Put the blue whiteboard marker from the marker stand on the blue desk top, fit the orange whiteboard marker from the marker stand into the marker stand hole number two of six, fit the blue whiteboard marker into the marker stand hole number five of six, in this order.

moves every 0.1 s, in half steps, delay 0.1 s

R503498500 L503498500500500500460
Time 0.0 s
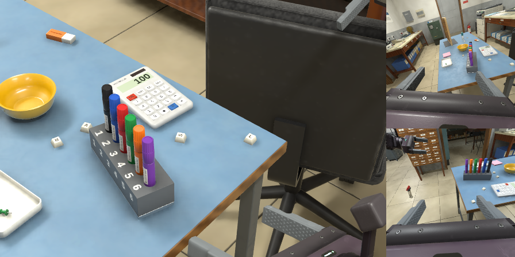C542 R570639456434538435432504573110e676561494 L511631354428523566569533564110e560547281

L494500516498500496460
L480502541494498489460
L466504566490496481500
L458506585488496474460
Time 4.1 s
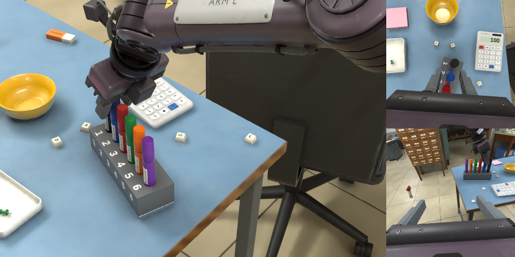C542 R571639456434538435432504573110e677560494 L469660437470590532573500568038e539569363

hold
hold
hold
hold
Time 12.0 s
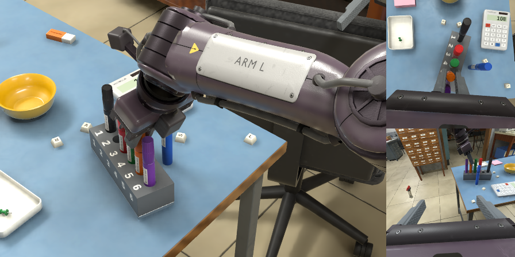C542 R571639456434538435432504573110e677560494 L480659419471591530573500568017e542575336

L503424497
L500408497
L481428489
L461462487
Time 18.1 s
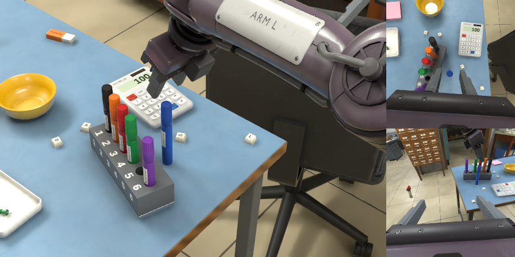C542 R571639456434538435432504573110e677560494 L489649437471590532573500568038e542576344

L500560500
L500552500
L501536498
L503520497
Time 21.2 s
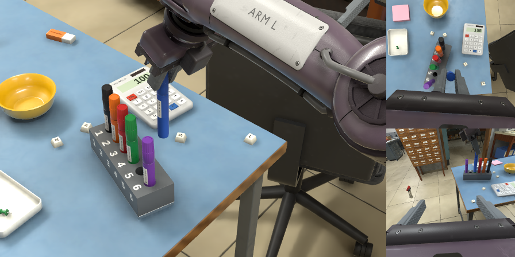C542 R571639456434538435431504573110e677561494 L488641429471590531573500568017e542575338

L460510449
L469514468
L485518487
L497520495
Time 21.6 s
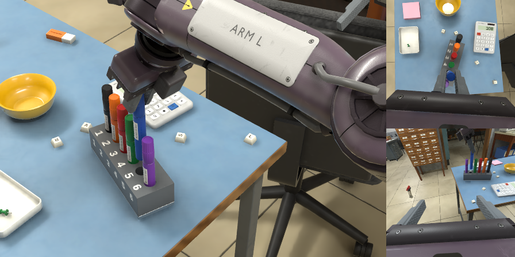C542 R570639456434538435432504573110e677561494 L480643419472591531573500568017e540573332

L503512497
hold
hold
hold
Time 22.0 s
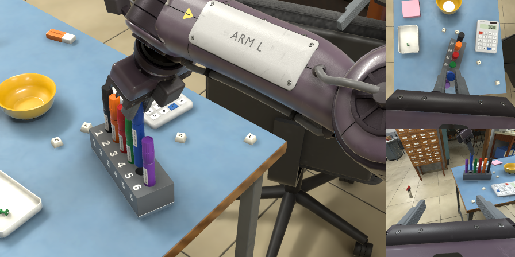C542 R571639456434538435432504573110e677560494 L480646419471591531573500568017e540573332

L501512498
L504524498
L504522498
L503516500
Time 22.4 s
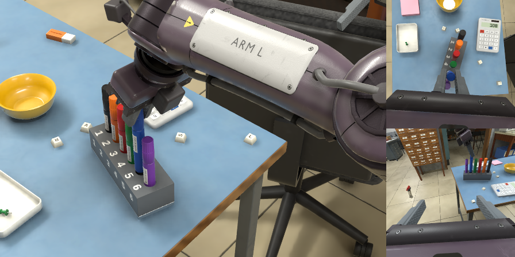C542 R571639456434538435432504573110e677561494 L480649419471591531573500568017e541574333

L501520498
L503528497
L503532497
L501532498
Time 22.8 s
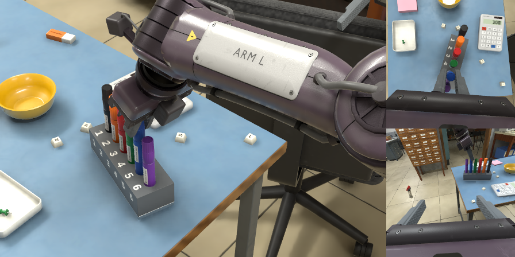C542 R571639456434538435432504573110e677560494 L480655419472591531573500568017e541575334

L501524498
L503516500
hold
hold
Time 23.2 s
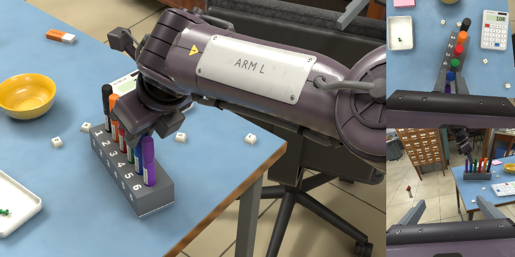C542 R571639456434538435432504573110e677560494 L480660419471591531573500568017e542576336

hold
L501502498500498500521
hold
L503502497500500500500
hold
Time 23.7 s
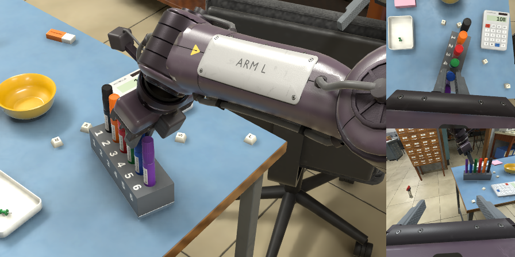C542 R571639456434538435432504573110e677561494 L480660419471591531573500569017e542576336

hold
L501496498
L501494498
L501480498
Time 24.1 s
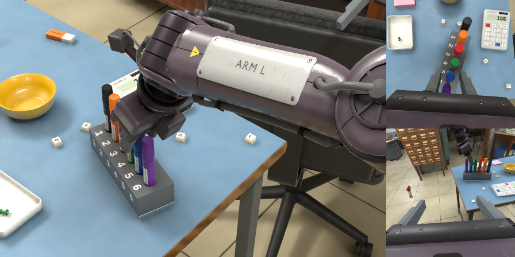C542 R570639456434538435432504573110e677561494 L480660419471591531573500568038e542576336

L501462498500500500540e500498497
L501442498500500500540
L505430497500500500540
L508422494502494501540
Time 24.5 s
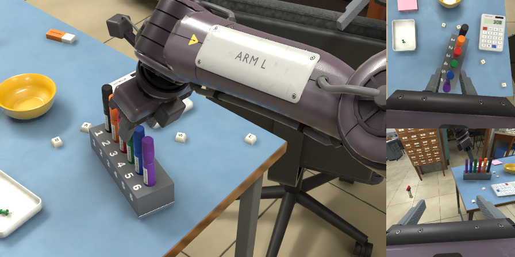C542 R571639456434538435432504573110e677560494 L480653419471591531573500568038e542575334

L516428488502486501534
L530436478503484503500
L541446472503484503500
L547458467502484501500
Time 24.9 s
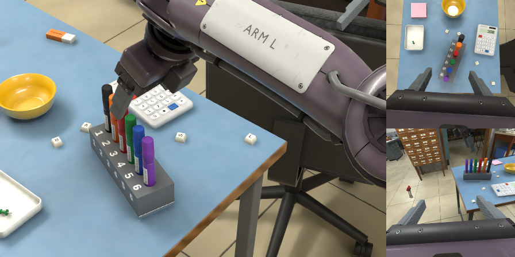C542 R571639456434538435432504573110e677560494 L483637417467590530567500574080e542573327

L549470465502484501500e520508467
L542482470502484501500
L530492478502486501500
L516496490502492501500
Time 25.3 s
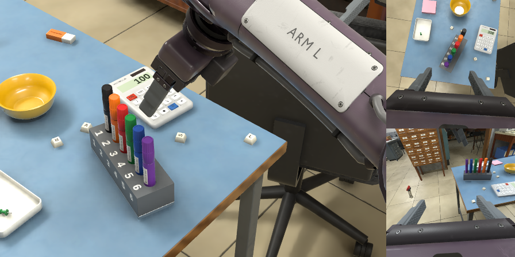C542 R571639456434538435431504573110e677561494 L493630410462589527558500582080e546574318

L505500497
L501500498
hold
hold
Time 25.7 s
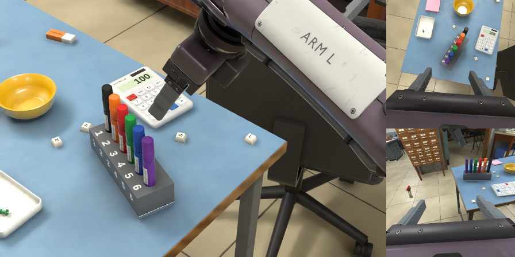C542 R571639456434538435432504573110e676561494 L495630408461588526555499584080e547574316

hold
hold
hold
hold
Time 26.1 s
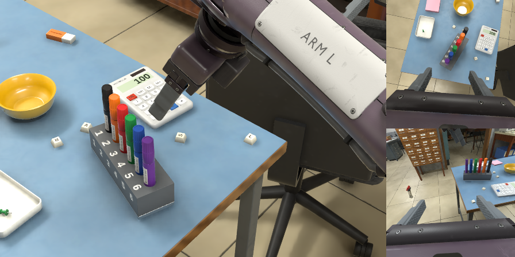C542 R571639456434538435432504573110e676560494 L495630408461588526555499584080e547574316

hold
hold
hold
hold
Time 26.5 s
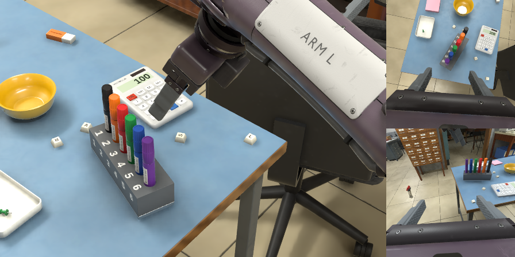C542 R571639456434538435432504573110e676561494 L495630408461588526555499584080e547574316

done
